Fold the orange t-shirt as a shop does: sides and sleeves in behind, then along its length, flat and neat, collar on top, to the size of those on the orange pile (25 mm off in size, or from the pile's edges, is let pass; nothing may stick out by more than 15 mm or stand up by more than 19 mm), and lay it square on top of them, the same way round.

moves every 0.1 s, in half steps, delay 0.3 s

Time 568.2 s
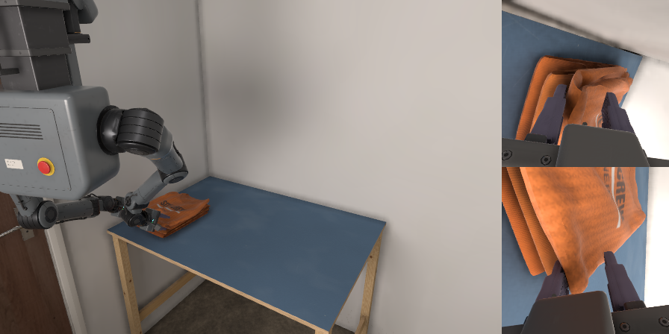C522 R397706596542557570529418549045e428611531 L350707629532557575522418553045e315642505

R490500485 L492500485e488504486
R490500485 L492500487
R492500485 L490500485
R492500485 L490500485
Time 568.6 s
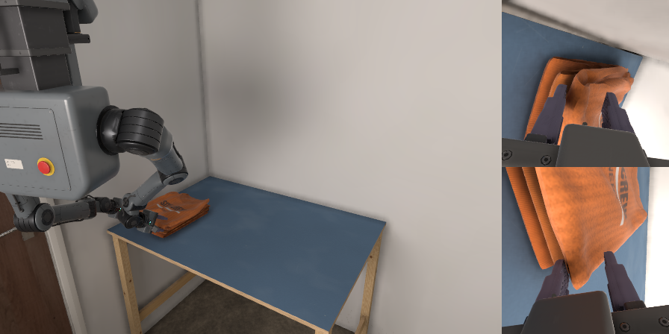C522 R395706592542557570529418549045e428612530 L347707625532557575522418553045e313643501

R492502485 L490500485
R490502487 L490500487
R492500491 L492502489
R495498493 L495500493
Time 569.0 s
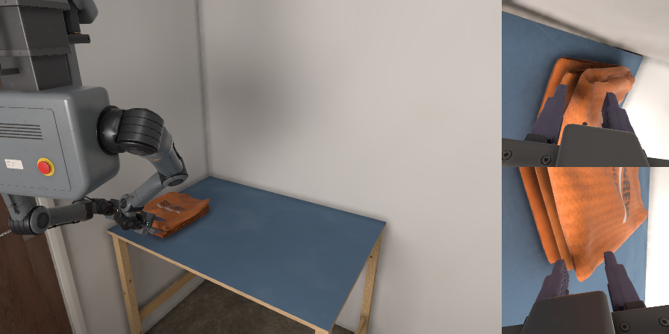C522 R393707589542557570529418549045e428613529 L345706622532557575522418553045e312644498

hold
hold
hold
hold
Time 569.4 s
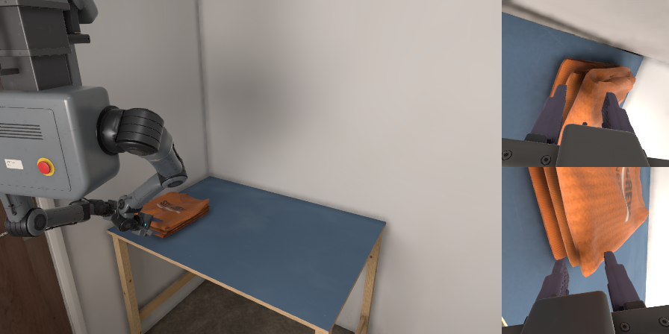C522 R391706587542557570529418549045e428614528 L344706620532557575522418553045e311644496

R500496500498500502489 L502496500498500500489
R500490500496500503500 L502490500496500501500
R504486501494500503500 L502486500494500503500
R504482501492500503500 L502482500492500503500
R502476500489500506500e525492506 L504476499488500504500
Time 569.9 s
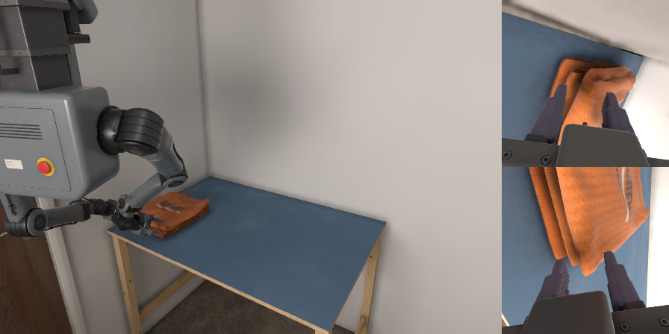C522 R391705587542559569530419550045e429613529 L344705620532558574523419554045e311644496

R504472501489500506500 L504470501487500506500
R505468505489498506500 L507466503487500506500
R509468505487498508500 L509466503487500506500
R509466507485500508500 L513466504487500506500
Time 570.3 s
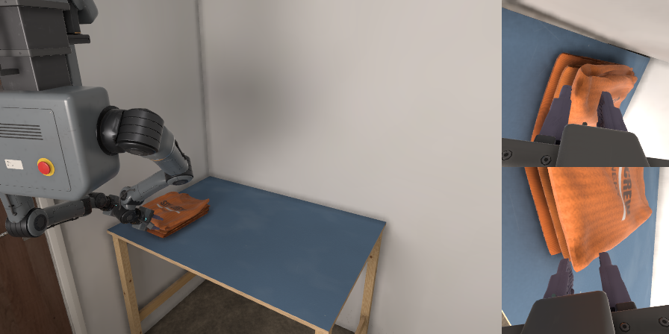C522 R392700588539565565533424556034e435612530 L345700620530565569525424560034e312644496

R509468509485500508500 L513466506485500506500
R509468509487500508500 L513468506485500506500
R511468508487500506500 L515468506485500506500
R514470510487498506500 L517468507485500506500
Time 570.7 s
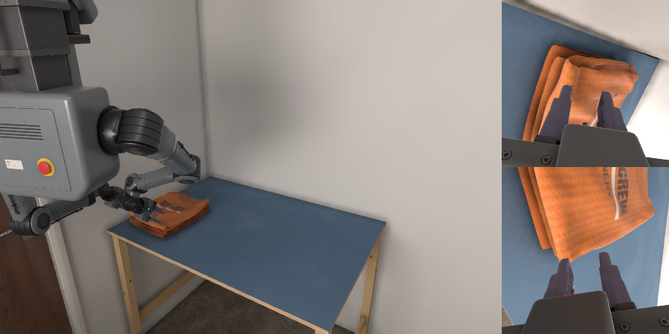C522 R394693589534574558537433564034e443611529 L347693621527574562529433568034e314644499

R514468512487498508500 L518468509487500506500
R519468515487500508500e512492502 L520468509487500506500
R518470513487500508500 L520470509485500506500
R517468516487498508500 L522470511485500506500
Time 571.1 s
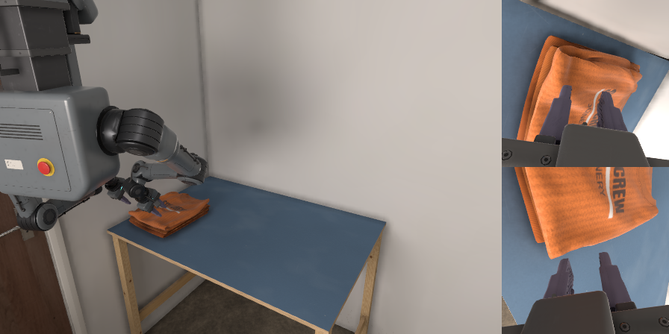C522 R397685591529582550540442571034e447612527 L351686623523581553532442575034e316642506

R517470518485498506500 L524468512485500506500
R521472519485500506500 L526470512485500506500
R521472519487500508500 L529470514487500506500
R524470521487500508500e511468518 L530472513487500506500
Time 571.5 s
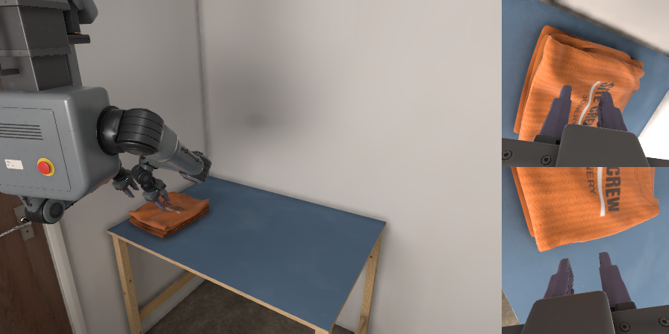C522 R401679595523588541542452577034e449609529 L356679625519588544534453581034e318640515

R524472523487498506500e510454527 L531472515485500506500
R524472523487498506500e512452524 L531472517487500506500
R524474521487500508500e511456520 L531474515486500504500
R519480517489500506500e509460519 L526480510488500504500
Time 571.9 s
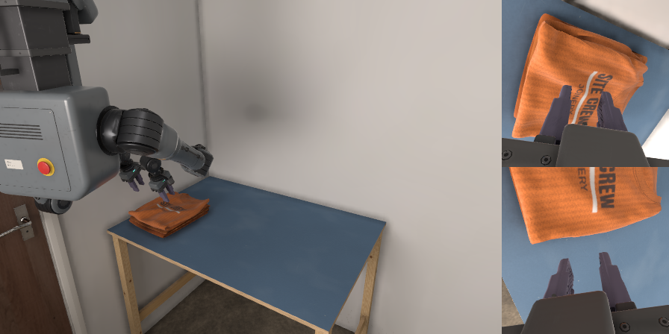C522 R406672599518593532544463582034e451602533 L362672628514593534536463586034e322635526

R515484516492500503500e505462517 L520484511492500503500
R512488512494500503500e504472512 L515488508494500503500
R509490509494500503500e503478508 L513490506494500503500
R505496503
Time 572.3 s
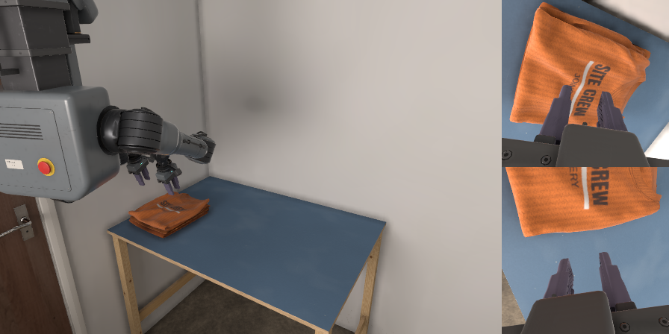C522 R410668603514596525546472584034e453593537 L368667631511596526537472588034e326630535

R500498502
hold
hold
B501499500
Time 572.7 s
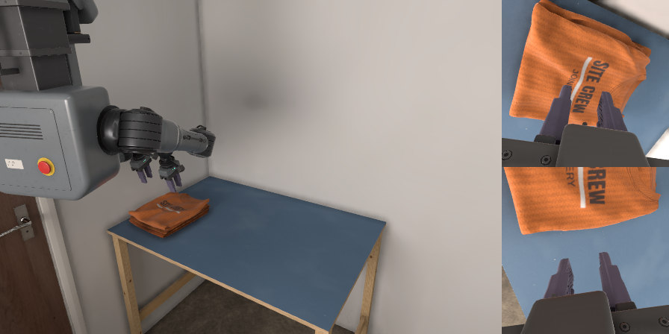C522 R412666604512597522546475585034e453590538 L370666632510597524538474589034e328627537

B508497500
B521493500
B535488500
B545484500
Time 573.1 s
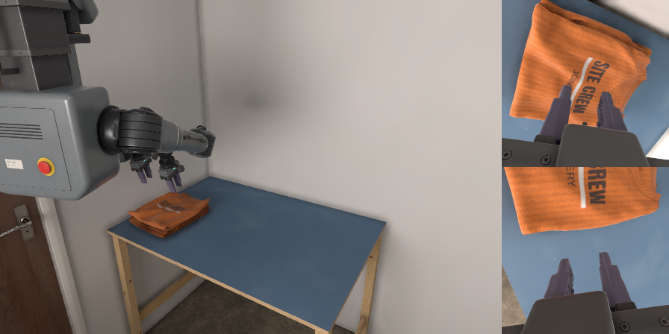C522 R412667605512597522546475585034e454590539 L370667632510597523538475589034e328628538

B551481500
B552481500
B548483500
B538487500
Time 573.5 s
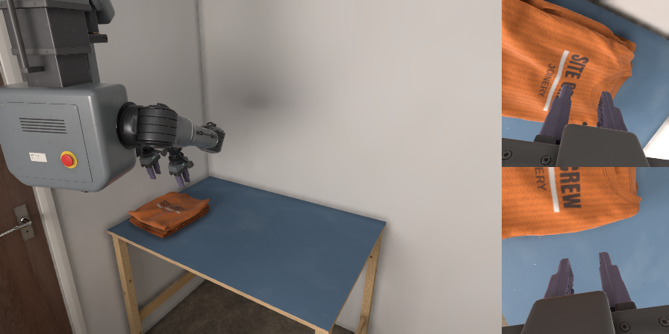C522 R423666622513597522546474585034e465590556 L381666649510597524538474589034e339628555

B526491500
B511496500
hold
hold
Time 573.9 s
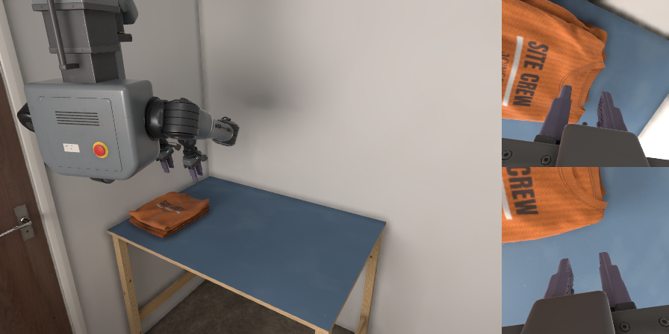C522 R433666638513597522546474585034e475590571 L392666666510597524538474589034e349627571

hold
hold
hold
hold
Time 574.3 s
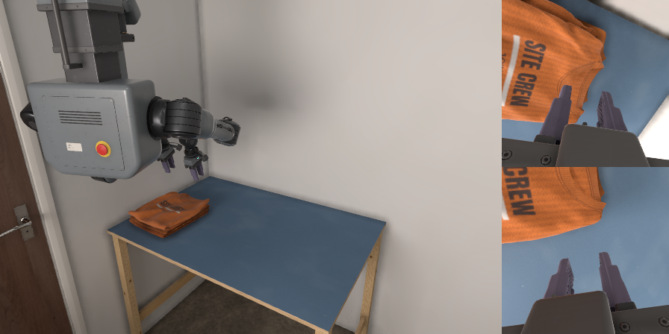C522 R433666638512597522546475585034e475590571 L391666665510597524538474589034e349628571

hold
hold
R500500498 L500500498
R497500496 L497500496 B501500500
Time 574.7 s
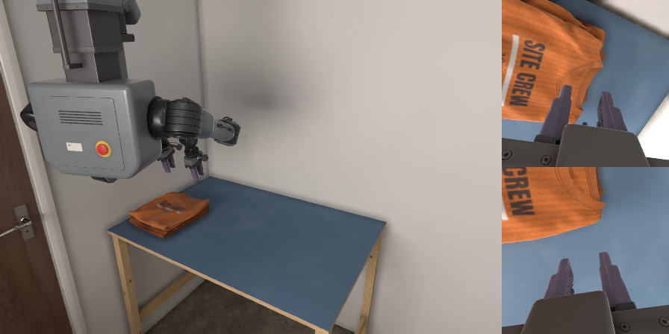C522 R433666638513597522546475585034e475590572 L391666665510597524538474589034e349628571

R495500495 L495500495 B503499500
R495500493 L495500493 B505498500
R494500491 L494500491 B506498500
R492500487 L492500487 B507498500
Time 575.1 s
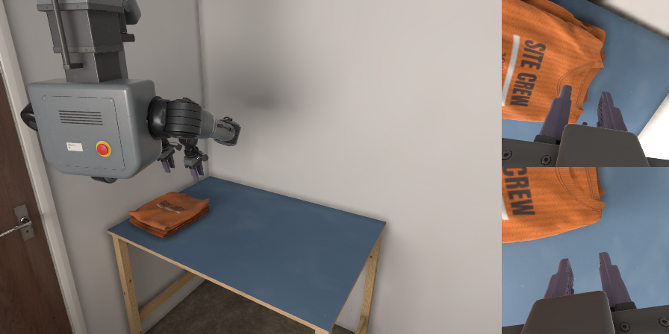C522 R433666638513597522546475585034e475590572 L391666665510597524538474589034e349628571

R489500483 L490500485 B508497500
R489500483e504492501 L489500483 B509496500
R489500483e505486503 L489500482 B511496500
R487500480e505488503 L487500480 B512496500
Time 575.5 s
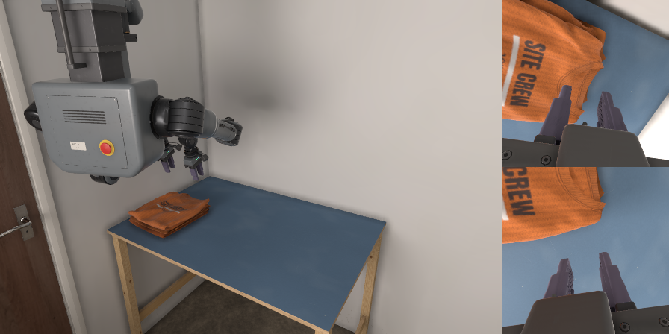C522 R433666638512597522546475585034e477591574 L391666665510597524538474589034e350630571

R484500478e505490503 L485500480 B512496499
R486498476e503490504 L486500476 B513496499
R486500474e502492502 L484500474 B514495500
R484500476e501488504 L484500476 B514495500
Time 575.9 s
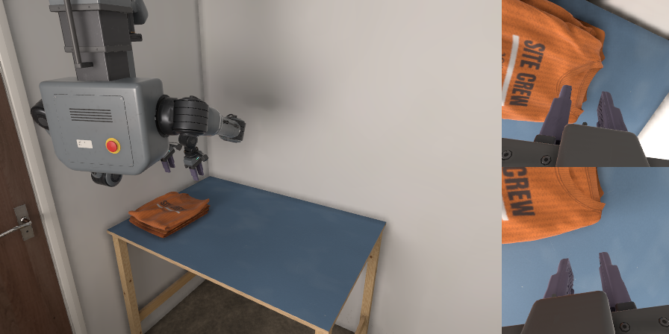C522 R433666638512597522546474585034e481589579 L391666665510597524538474589034e350633571

R484500474e499488504 L484502474 B515495500
R481500473e499488504 L483502472 B515495500
R482500475e497490505 L481500473 B515494500
R483500472e497492505 L481500473 B515494500
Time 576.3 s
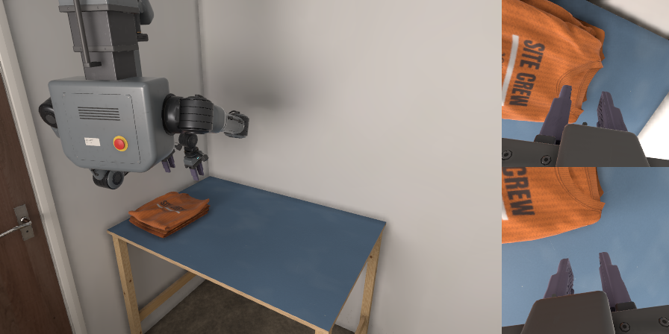C522 R433666638513597522546474585034e485586586 L391666665510597524538474589034e351636571

R483500470e497490505 L483500472 B516495500
R482500475e497490505 L483500472 B515495499
R482500477e493492505 L482500475 B515495499
R483500472e493492505 L484502474 B514495500
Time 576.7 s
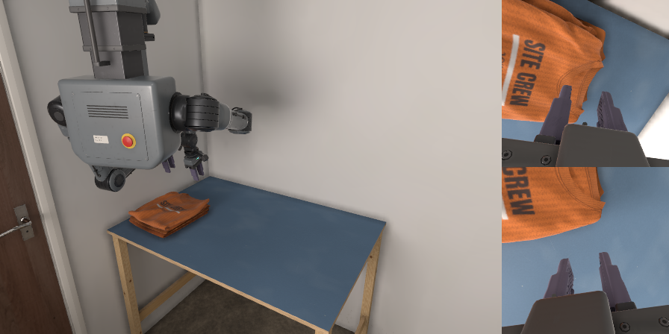C522 R433666637513597522546474585034e488584593 L392666665510597524538474589034e353639572

R484500474e495490505 L484500476 B514495500
R484500476e493490505 L484500476 B513495500
R486500478e493490505 L486500478 B513496500
R487500480e493492505 L489500480 B512496500
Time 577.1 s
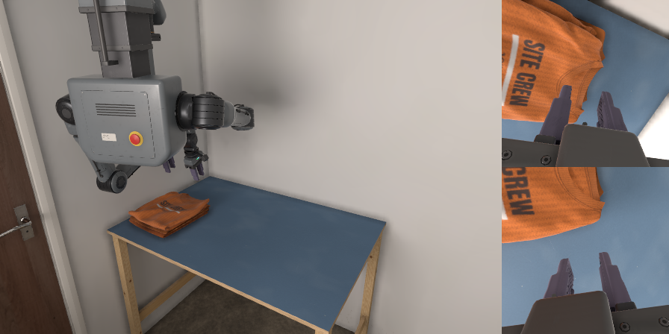C522 R433666638513597522546474585034e491582600 L391666665510597524538474589034e354641572

R487500482e493492505 L487500482 B510496500
R489500484e492496503 L489500482 B509497500
R489500484e494496503 L489502484 B508497500
R490500487e494496503 L490500489 B507498500
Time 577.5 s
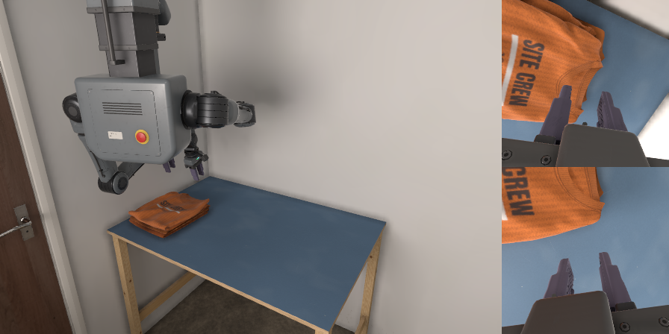C522 R433666638513597522546474585034e492580606 L392666665510597524538474589034e355642572

R494500491e496496503 L494500491 B506498500
R495500493e498494502 L495500493 B505498499
R497500494 L497500494 B504499500
L499500496
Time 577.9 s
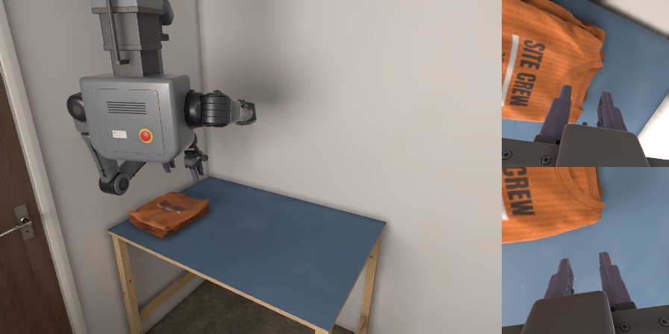C522 R433666638513597522546474585034e492579609 L391666665510597524538474589034e356643572

hold
hold
R500500498
L500500500
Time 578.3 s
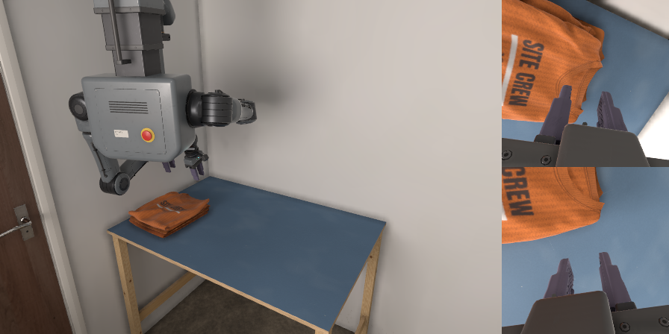C522 R433666638513597522546474585034e492579610 L391666665510597524538474589034e356643572

hold
hold
hold
E511507
E533521
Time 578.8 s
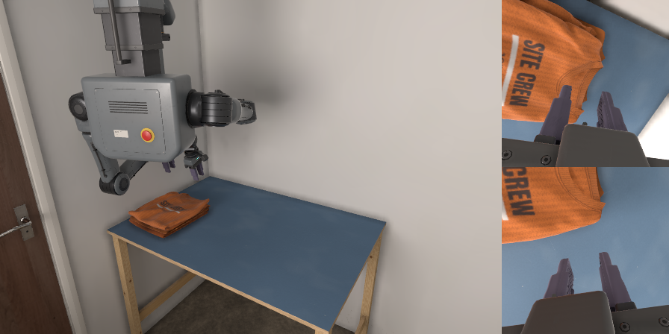C522 R433666638513597522546474585034e492579610 L391666665510597524538474589034e356643572

E555535
E562539
E547530
hold
hold
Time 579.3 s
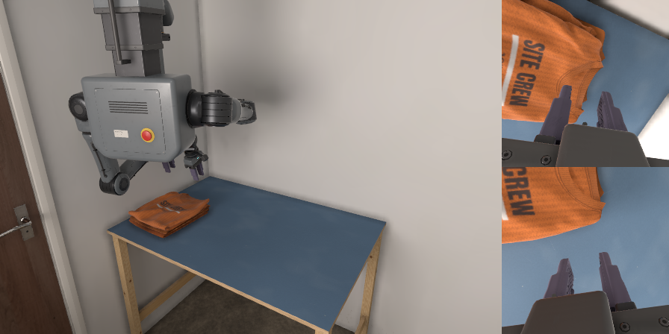C522 R433666638513597522546474585034e492579610 L391666665510597524538474589034e356643572

hold
hold
hold
hold
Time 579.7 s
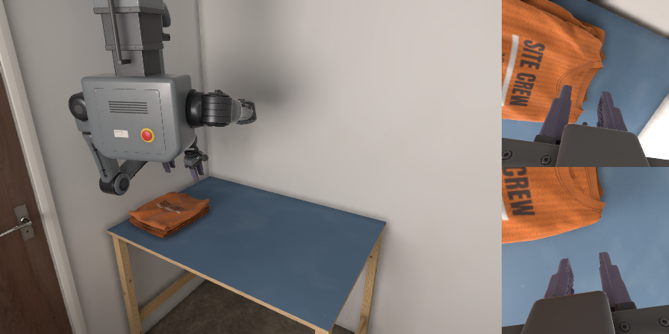C522 R433666638513597522546474585034e492579610 L391666665510597524538474589034e356643572

R496504498500500500494 L494504497500500500494
R493510493498500502500e494494503 L488510497498502502500
R489516489496502502500e491490505 L483516494
R489518487496502502500e487494505 L479518494498502504500
R486524482496502504500e489492505 L473524491495504506500
R484528482495502506500e487492505 L469530490493504505500
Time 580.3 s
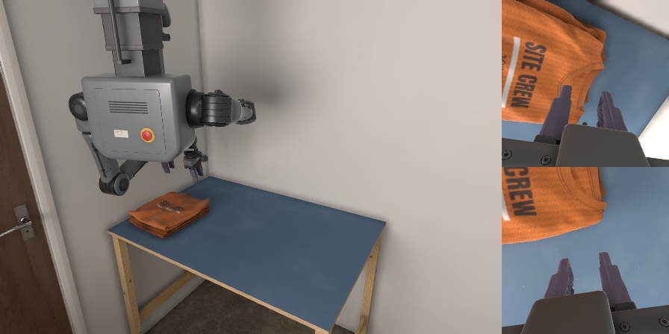C522 R432668637512597521547476585034e491578611 L390668665509597523539475589034e356643571

R484530482493502505500e483496504 L471532491493506505500
R484534482493502505500e481498504 L469534490493506505500
R484534482493502505500e484504502 L471534491493504505500
R486534484491502505500e492518497 L473534491493504505500
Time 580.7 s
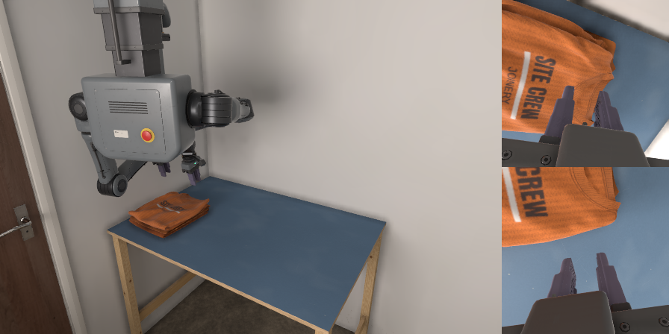C522 R429673633510598517549480585028e488577612 L384673663507598519542480588028e354643569

R487536486492502503500 L477534491495506507500
R487534486493502505500 L479534492495506507500
R487534486493502505500 L479534494493506505500
R493534489494504503500 L483534494493504505500
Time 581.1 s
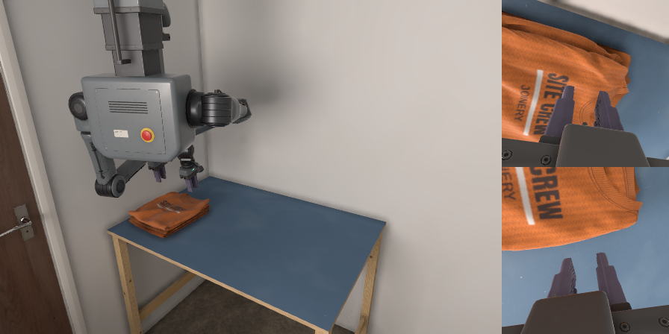C522 R426681629507599511551487585028e485580612 L377681661503599514547486587028e352643567

R491534491493502505500 L487534494493504505500
R493532491493502505500 L487534494493506505500
R495534491493502505500e499530490 L489532495493506505500
R495534493494502503500e499532488 L490532497495504506500
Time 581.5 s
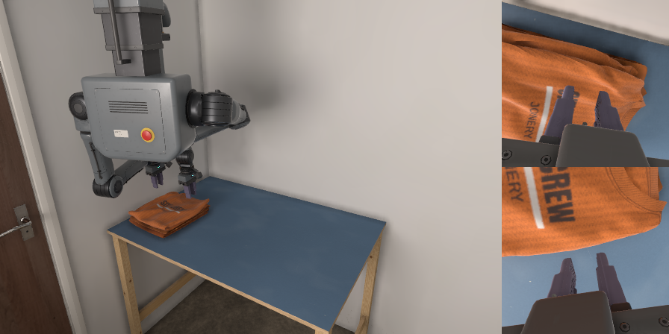C522 R423689627504600506553493585028e484586610 L373689659499600509551493586028e350643568

R494534495496502504500e495524491 L490534497497504506500
R494532495498502502500 L492534497498502504500
R498532496 L494532497
R498532498 L496530498
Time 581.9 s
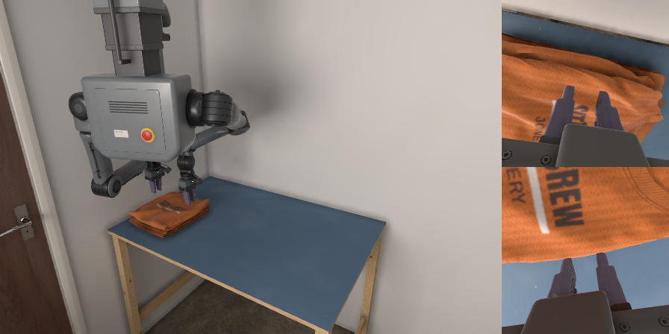C522 R422697625501600501554499584028e483592608 L371696658495600505554499584028e348643569

R498530498 L496530498
R498528498 L498528500
R498524500 L500524500
R500518500 L500520498
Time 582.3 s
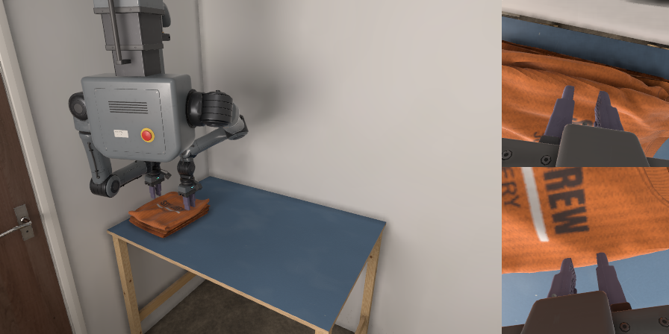C522 R421704624501600500555500584028e481596606 L369704658494600504554500584028e347643569

R500514500 L500514500
R500510500 L500510500
hold
hold
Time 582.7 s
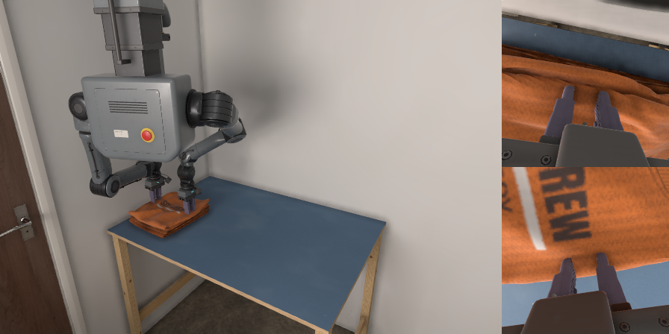C522 R421709624500600500555500584028e479598605 L369709658494600504554500584028e347643569

R502500500
hold
R500500500
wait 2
R500502500 L500502500
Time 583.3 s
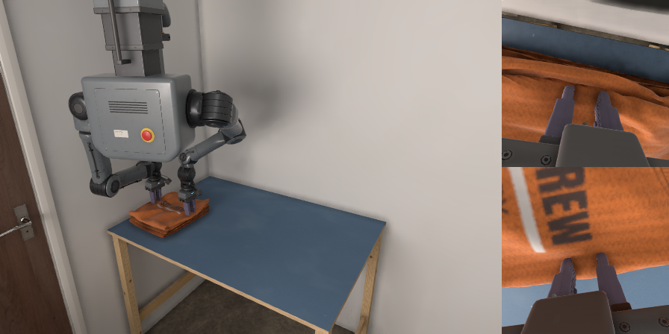C522 R421710624500600500555500584028e479599605 L369709658494600504554500584028e347643569

L500504500
R500502500
R500502500
R500504500 L498502500
R500504500
R500504500
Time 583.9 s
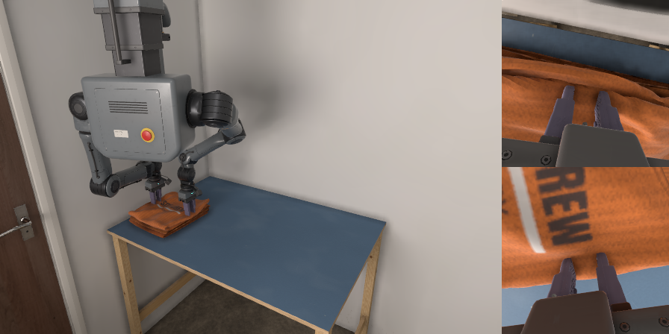C522 R421710624500600500555500584028e479599605 L369710658494600504554500584028e347643569

R500504500 L500502500
L500504500
hold
R500502500
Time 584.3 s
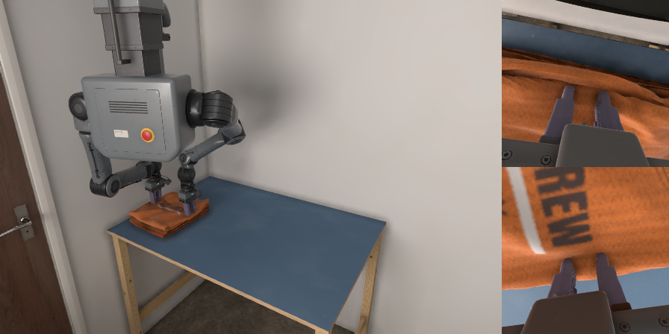C522 R421711624500600500555500584028e479599605 L369710658494600504554500584028e347643569

L500502498
R500504498
L500502500
hold
hold
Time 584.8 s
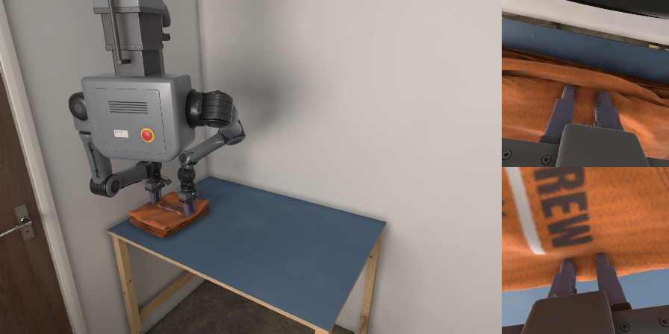C522 R421711624500600500555500584028e479600605 L369711658494600504554500584028e347643569

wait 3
L500504498
R500504500
hold
L498502500
hold
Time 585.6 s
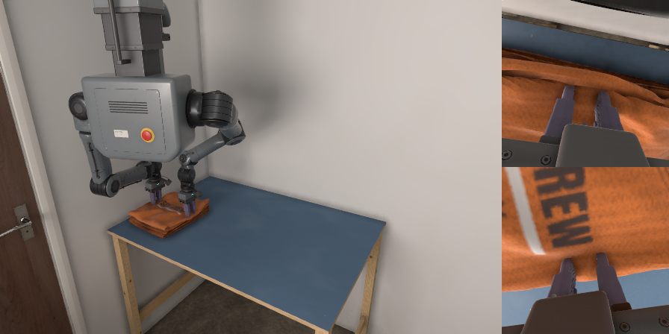C522 R421711624500600500555499584028e479600605 L369711658494600504554500584028e347643569

hold
hold
hold
hold
hold
R500504498500500500495 L500504498500500500495
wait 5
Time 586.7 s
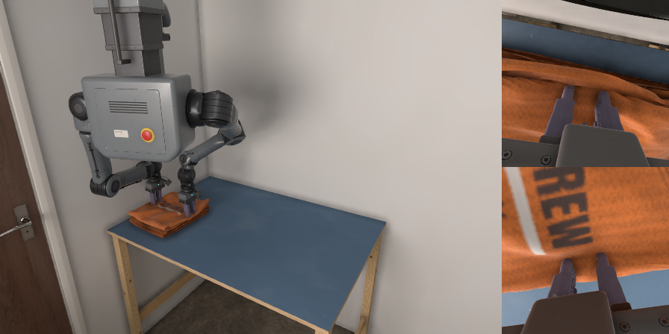C522 R421711624500600500555500584025e479600605 L369711658494600504554500584028e347643569

R500504500500500500496 L500502500500500500496
hold
hold
L498504500
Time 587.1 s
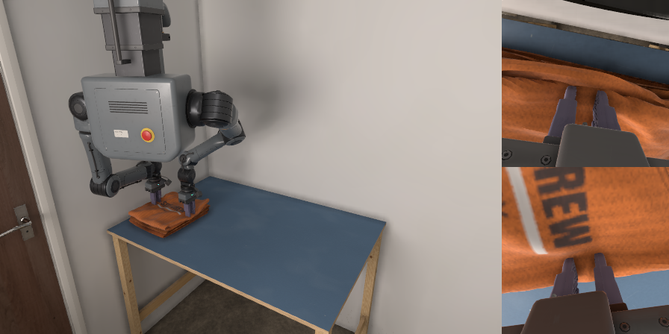C522 R421711624500600500555500584020e479600605 L369711658494600504554500584020e347643569

R500504498500500500496 L498504500500500500496
L500502498
R500502498 L500502498
hold
R500504500500500500495 L500504500500500500495
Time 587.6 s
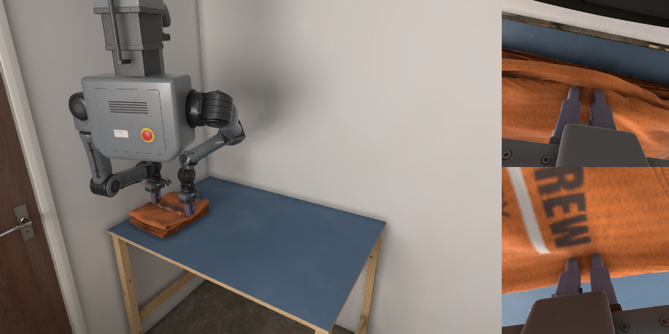C522 R421712624500600500555500584016e479600605 L369711658494600504555500584016e347643569

hold
hold
L500502498
R500504498500500500497 L500502498500500500497
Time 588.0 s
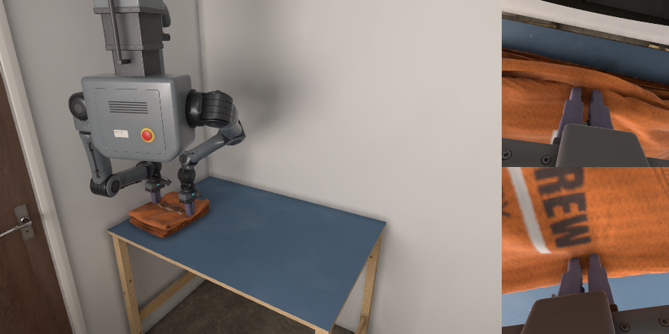C522 R421712624500600500554500584012e479600605 L369711658494600504555500584011e347643569

hold
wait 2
R500504498498500500497 L500504500500500500497
hold
R500504500500500500507 L500502500500500500507
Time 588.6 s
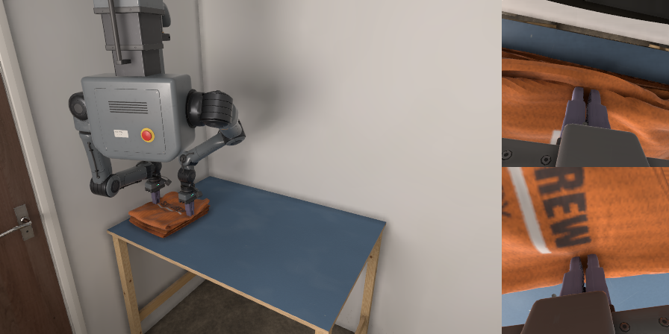C522 R421712624500600501554500584008e479600605 L369711658494600504555500584007e347643569

hold
hold
hold
hold
